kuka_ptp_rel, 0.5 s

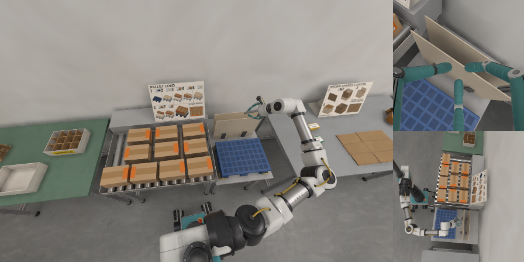R joints 73 79 -54 79 -86 70 -93, 642 -512 290, 57 16 -80, 6 -99 -15, 23, tips 0 -18 199, 15 9 199, -15 9 199. Torso joints 351. Base. Head -12 57. Camera 77 -28 1068, 53 -11 -84, -21 -98 -1

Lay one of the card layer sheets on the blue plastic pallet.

PTP_REL {A1 12.31, A2 -9.48, A3 -18.16, A4 -10.17, A5 -5.87, A6 2.29, A7 -14.34}
GRIP(23.9)
